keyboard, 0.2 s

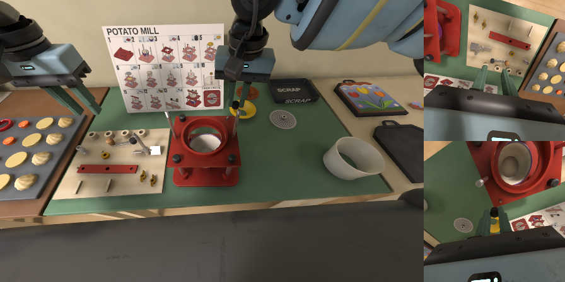R 64 250 291, 0 100 0, -99 0 13, 18. L -285 225 238, 1 100 -1, -100 1 -6, 31. Base. Head -4 56. Camera 450, 0 83 55, 100 0 0

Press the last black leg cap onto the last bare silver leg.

R> a12 f18 w1 q1 x18
